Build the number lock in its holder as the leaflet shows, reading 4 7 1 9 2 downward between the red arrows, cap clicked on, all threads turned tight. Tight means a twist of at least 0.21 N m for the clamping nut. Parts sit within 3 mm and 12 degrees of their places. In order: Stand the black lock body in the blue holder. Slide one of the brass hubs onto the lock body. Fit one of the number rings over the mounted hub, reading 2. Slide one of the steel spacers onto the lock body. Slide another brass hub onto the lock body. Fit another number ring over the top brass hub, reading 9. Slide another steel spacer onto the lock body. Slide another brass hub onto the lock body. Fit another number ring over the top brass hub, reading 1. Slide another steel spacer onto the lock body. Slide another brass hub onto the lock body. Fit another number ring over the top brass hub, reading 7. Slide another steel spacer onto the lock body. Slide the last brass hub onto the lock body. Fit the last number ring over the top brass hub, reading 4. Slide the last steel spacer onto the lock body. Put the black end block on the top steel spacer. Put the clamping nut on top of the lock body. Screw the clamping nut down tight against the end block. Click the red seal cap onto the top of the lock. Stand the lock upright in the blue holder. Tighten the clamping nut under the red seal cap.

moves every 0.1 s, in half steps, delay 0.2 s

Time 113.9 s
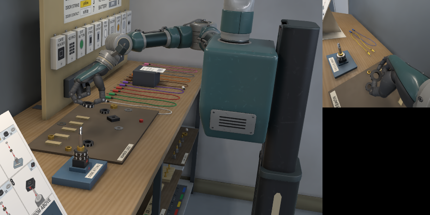C518 R452611581509596473405500469020t517522607i517570608m507545563r490543556l478542551e540560646

R508484388500520498500
R507490392500518498500
R507498400500518498500
R507506410500516498500
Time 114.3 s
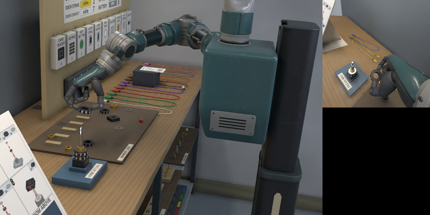C518 R452608558505596472401500483020t517522607i517570608m507545563r490543556l478542551e525556642

R506510428500512500500
R504510450500508500500e451502466
R503506474t500503498i501495498
R502502490500502500500t500502499i501497499m500500501l501500501
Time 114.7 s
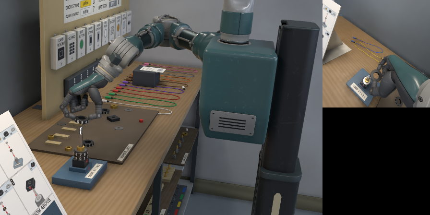C518 R453608540501596471400500494020t517522607i517570608m507545563r490543556l478542551e507556633

Rm500499502r500499501l501499502
Rm500499503r500499502
R502502498
R500514498
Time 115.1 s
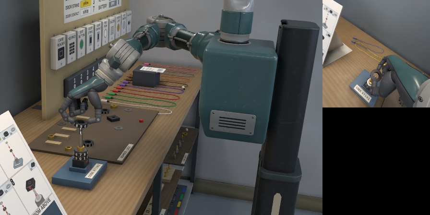C518 R453609537501596471400500497020t517522607i517570608m507545564r490543557l478541552e504556630

R498532500
R498554500
R500566500
R502560498e500534498
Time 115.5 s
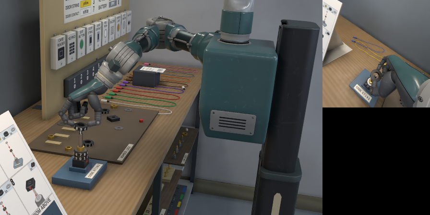C518 R452612537501596471400500497020t517522607i517570608m507544566r490542558l478541553e504558630

R502544498e500520498
R502528496
R502518496
R502514498500502498500i500495499r500500501l500500501
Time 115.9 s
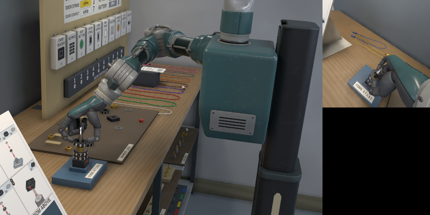C518 R452624537501596471400500497020t517522607i517570608m507544566r490542558l478541553e503565630

Ri500494498r500501500
Rt500503499m500501498r500501499l500500499
Rt500504499i501493498r500501498l500501498
R504504498500498500500t500505499m500501498r500500498
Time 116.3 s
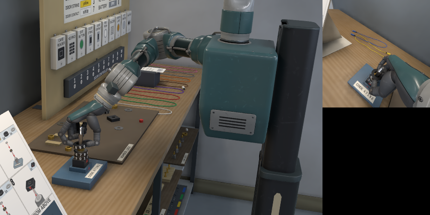C518 R452626537501596471400500497020t517522606i517571608m507544566r490542559l478541553e503566630

R504508498500496500500i501493498m500500498
R502514498500494500500r500500499
R502514498500494500500
hold
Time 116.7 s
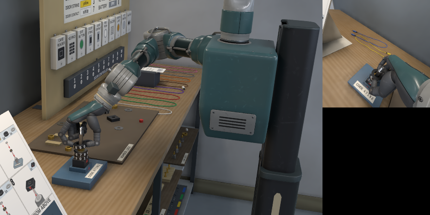C518 R452626537501596471400500496020t517523606i517570607m507545564r490543557l478542552e504566630

hold
Rt500503499i501495499l501500499
Rt500501500i500498500l501500500
Rm500500502r500500501l501499501
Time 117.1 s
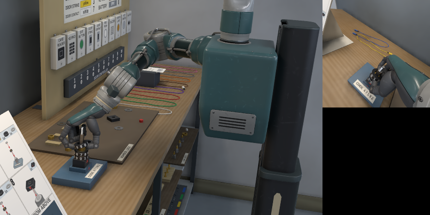C518 R452628537502596471400500493015t517526606i518566606m507545563r490543556l478542551e504567630

Rm500499503r500499502l501499502
hold
R502498498i500499500m500500499r500500499l500501500
Rt500499500i500500499l500501499
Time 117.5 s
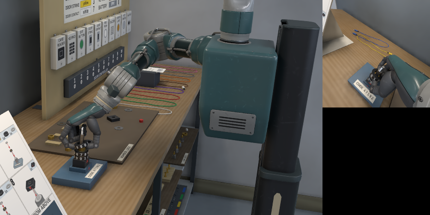C518 R453628537502596471400500493015t517526606i517566607m507544564r490542557l479541552e504567630

Ri500501500m500501498
Rt500498500i500502500
Rt500497500i500502500
Rt499496500i499504500
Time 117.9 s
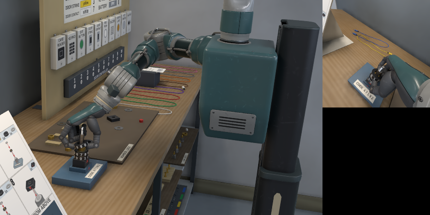C518 R453628537502596471400500493016t517525606i517568607m507545563r490542557l478542552e504567630

Rt499494501i499508500m500499505r500499502l500499501
Rt499495500m500500506r500498506l501497503
Ri500503500m500500506l501498506
Rt500499500m500500506
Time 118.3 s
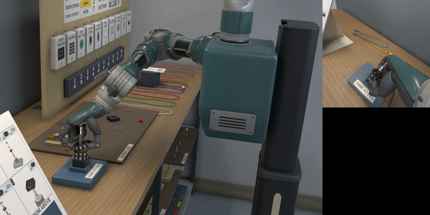C518 R453628537502596471400500493023t516520606i517573607m507545564r490542557l478541552e504567630

Rr500500502l500500503
R502496498m499500503r500500502l500500502
R502482498m499499502r500500502l500500502
R502464496502496500500m500499501r500500502
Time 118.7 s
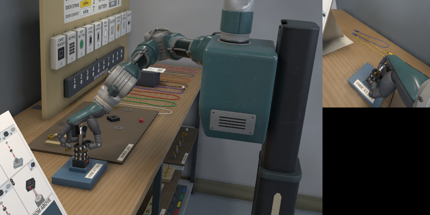C518 R453628537502596471400500493028t516517607i516576607m507544572r490540563l479539558e504567630

R500438498502488500500
R500416500500480500500
R505418522500474502500
R512440552500468502500e573456542
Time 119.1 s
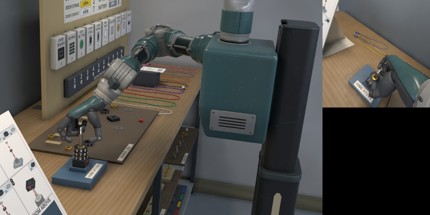C518 R453621537503596471401500490027t516517607i516576607m506543574r490540566l479539559e504563631

R517472583500468502500e595476547
R519498597500470502500
R521516603500472502500
R519520605502472502500
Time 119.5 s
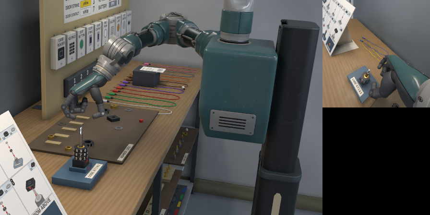C518 R455609547509596473405500469027t516517607i516576607m506543574r490540566l479539560e518554638

R521522603502472502500
R521524601504472502500
R521528601504472502500e558512508
R521530599504470502500e546508507
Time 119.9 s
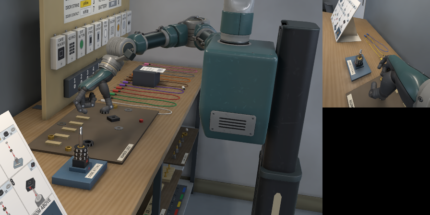C518 R460613572514596476414500448027t516517607i516576607m506543574r490540566l479539560e541559646

R521534597502470502500e534508503
R521538595502472500500e522510503
R519542593504472500500e512508500
R519544589504472502500
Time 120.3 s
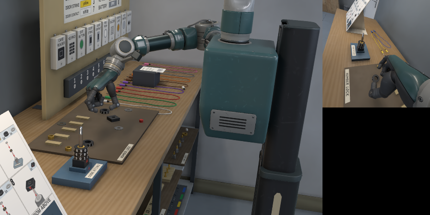C518 R464619590518596479425500433027t516517607i516576607m506543574r490540566l479539560e547560646

R519546587504472502500
R519548585504474502500
R517550581504474500500
R516550579502474500500
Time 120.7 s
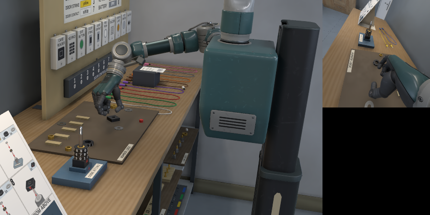C518 R469628609521596484440500420027t516517607i516576607m506543574r490540566l479539560e549562646

R514542562502478500500
R511530544502486502500
R507516522502492502500
R504504508
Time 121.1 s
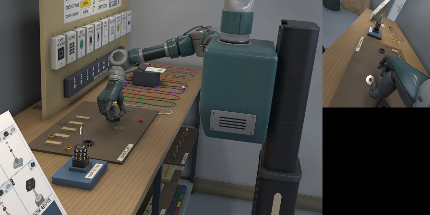C518 R472638626523596488455499411027t516517607i516576607m506543574r490540566l479539560e545565646

hold
hold
R504506488502500498500
R507516478
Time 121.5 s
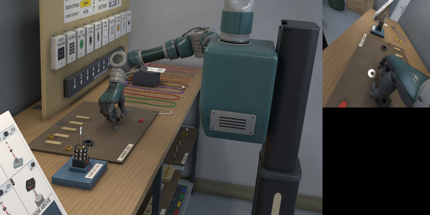C518 R473640629523597489458499409027t516517607i516576607m506543574r490540566l479539560e544566646

R507524476
R505526482e490502500
R502522490
R500514496
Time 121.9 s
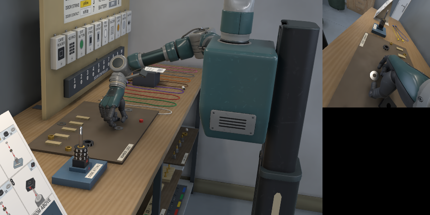C518 R474644626524596489458501409027t516517607i516576607m506543574r490540566l479539560e544566646

hold
hold
Rt500503500i500497500
Rt500505500i500495500
R502504496i500495500
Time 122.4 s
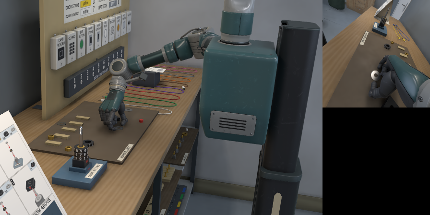C518 R474646625524597490458501409027t517518606i516576607m506543574r490540566l479539560e542566646

Rt500504500i501495500
Ri501495500
Ri501495500
Rt499497500i500495500
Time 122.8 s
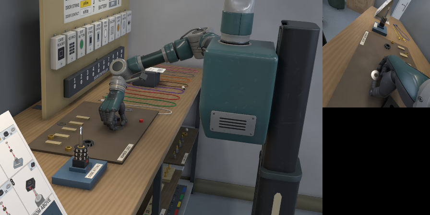C518 R474646625524597490458501409021t517521606i517570607m506543574r490540566l479539560e543566646

Ri500495500
Ri500495500
Rt499498501i500495500
Ri500495500
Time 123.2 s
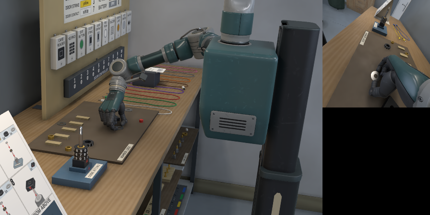C518 R474647625524597490458501409018t517520605i518564608m506543574r490540566l479539560e542566646

Rt499500500i500499499
Rt500503500i501497498m500500497r500500497l500500497
Rl501500497
R504500500t500504500i501496498m500500497r500500497
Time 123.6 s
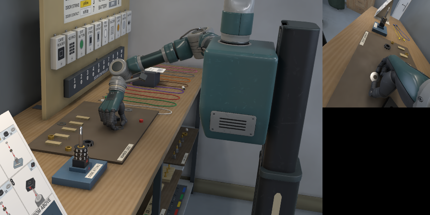C518 R474646625524597490458501409018t517519606i518561608m506543574r490540566l479539560e542566646

R504490498m500500497r500500497l501501498
R502474494t499502499m500500497l500500498
R497450482500502502500t499501499m500500497r500500497l500500498
R493432464498506500500t499500499i500496498m500500497r500501498l500501498
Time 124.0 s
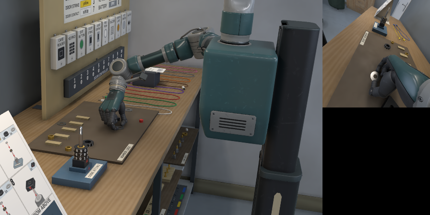C518 R474646625524597490458501409017t517521607i518563609m506543570r490540562l479539556e543566646

R490426440498512500500t500500499m500501499l500501499
R485430417498516500500r500501500
R481434409500516500500m500500501l500500501
R481436405498516498500e496482502
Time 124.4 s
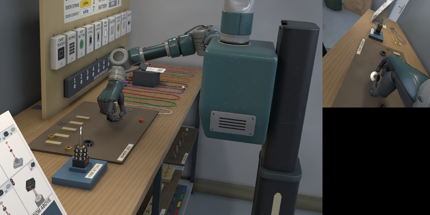C518 R472634619523597488454500411017t516520607i518562608m507544566r490541559l479540554e547563646

R481440403498518498500
R481444401498518500500
R479452399498518500500
R479458395498518500500
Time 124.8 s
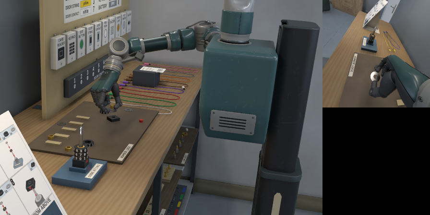C518 R467620597522597486442501418018t517520607i518562608m507544567r490541560l478540555e545560646

R479466393498518500500
R477472391498516500500e444480488
R478476389498516500500
R478478389500518500500
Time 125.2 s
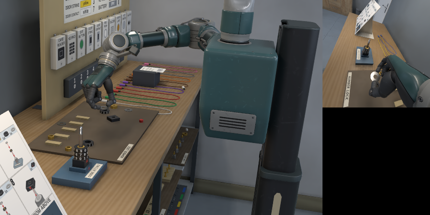C518 R462613579520597483433501426018t517520607i518562608m507544567r490541560l478540555e538558645

R481482393500518498500
R481486397498516498500
R481496403498514500500
R485504413500514500500
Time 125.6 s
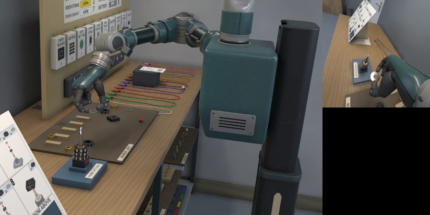C518 R457608556518597481425501434018t517520607i518562608m507544567r490541560l478540555e523553641

R488508434500512500500e447486468
R492508452500508500500e463490477
R497506474
hold
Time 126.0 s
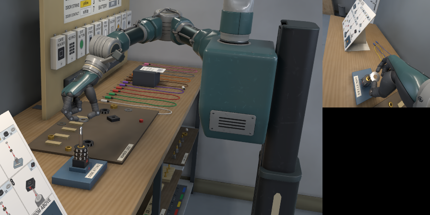C518 R453608539516597479419501442018t517520607i518562608m507544567r490541560l478540555e508550633

hold
hold
R502510500
R502522500
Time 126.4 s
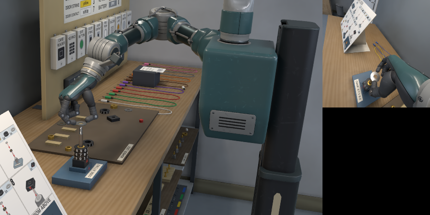C518 R452609536515597479418501443018t517520607i518562608m507544567r490541560l478540555e506550631

R502530500500502502500
R502532500
R504532498500500500500
R502534498
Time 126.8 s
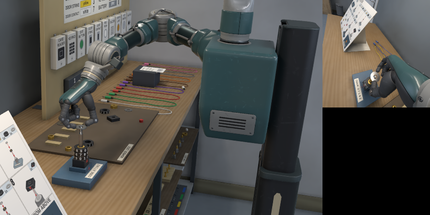C518 R452613536515597479417500444018t517520607i518562608m507544567r490541560l478540555e506552631

R502540498
R502544498
R502536496e494514496
R502524496
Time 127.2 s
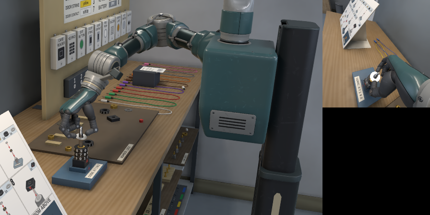C518 R452620537515597479417500444018t517520607i518562608m507544567r490541560l478540555e505556631

R502510498
hold
hold
hold
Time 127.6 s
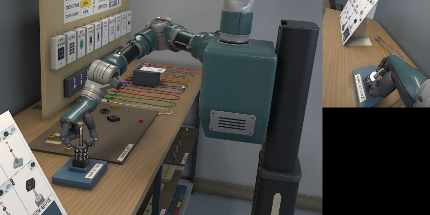C518 R452626536515597479417500443017t517520606i518562608m507544567r490541560l478540555e504558631

Ri500499500
Rt500500501i500499500
Rt500499500i500501500
Rt499498500i500502500
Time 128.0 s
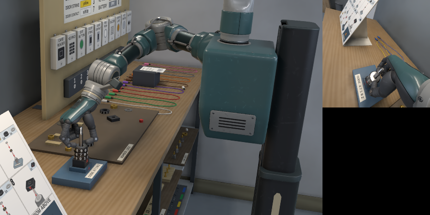C518 R453626536515597479417500443017t517520606i518562608m507544567r490541560l478540555e504558631

Rt498497500i499503500
Rt499497501i499503500
Rt500497501
hold
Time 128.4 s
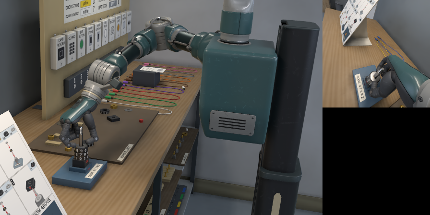C518 R453626537515597479417500444020t516518607i518564608m507544567r490541560l478540555e504558631

Rt501500499i500505499m500500502r500500502l500500502
Rt501502499i500506499m500500504r500498503
R502498496t500504499i499505500m500500505r500498503
R502496496t500504499m500500504r500499503l500500502
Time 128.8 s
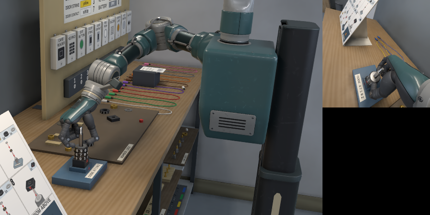C518 R453626537515597479417500444024t516516607i517567608m507544568r490541560l478540555e504558631

R502486498500502500500t501504500
R502470498500504500500t501502500
R500446498500510500500m500500501r500501502l501499502
R500426500500522500500
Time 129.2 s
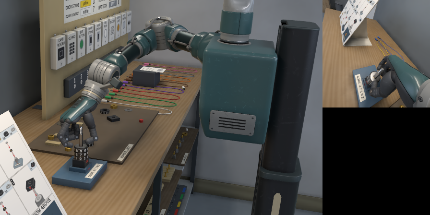C518 R453625536515597479417500444022t516521606i517572608m506543573r490539564l478540558e504557631

R496428514500530500500
R487450534500534500500
R472480557500536498500e533490521
R462506577500536498500e537502523
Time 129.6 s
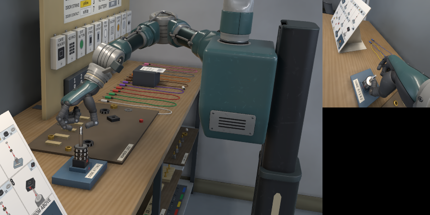C518 R452612538511597477410500456021t517522606i517572608m506543574r491540566l479539560e507552632

R457524589502536500500e537508521
R459532591502536500500
R459532589502536500500
R459536585502536500500
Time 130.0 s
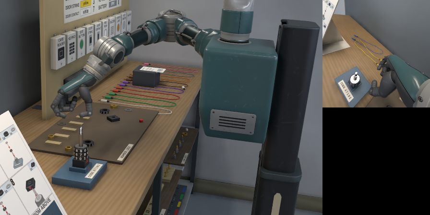C518 R444612553505597475402500481021t517522606i517572608m506543574r491540566l479539560e514552637

R459544581502536500500
R462550577500536500500
R466554575500534500500
R468556571502534500500
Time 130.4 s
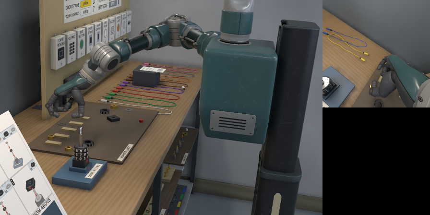C518 R434621573498597475400501510021t517522606i517572608m506543574r491540566l479539560e519558639

R470560565502534500500e492524496
R470560559502532500500e488524494
R474552549502526500500e488522494
R483540537500520500500e492516496
